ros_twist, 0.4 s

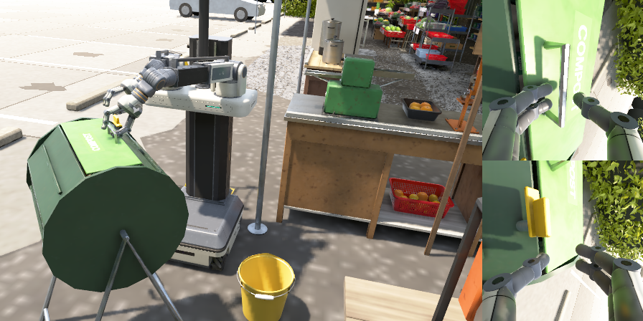R 635 -164 1084, 69 -46 -56, 41 -40 82, 34, tips 0 -26 145, 12 25 146, -12 25 147. L 802 -74 1062, 49 -51 -70, 49 -50 71, 27, tips 0 23 146, 12 -21 147, -12 -21 147. Camera 1960 660 1570, -89 -18 -42, -23 97 6

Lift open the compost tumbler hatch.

right_twist: {linear: {x: -0.003, y: -0.001, z: -0.002}, angular: {x: -0.02, y: -0.01, z: -0.01}}
right_gripper: {position: 0.034}
right_thumb: {thumb_x: 0.000, thumb_y: 0.000, thumb_z: 0.000}
right_index: {index_x: 0.000, index_y: 0.000, index_z: 0.000}
right_middle: {middle_x: 0.000, middle_y: 0.000, middle_z: 0.000}
left_twist: {linear: {x: -0.001, y: 0.000, z: -0.002}, angular: {x: 0.00, y: 0.00, z: 0.00}}
left_gripper: {position: 0.026}
left_thumb: {thumb_x: 0.000, thumb_y: -0.006, thumb_z: 0.000}
left_index: {index_x: 0.000, index_y: 0.007, index_z: 0.000}
left_middle: {middle_x: 0.000, middle_y: 0.007, middle_z: 0.000}
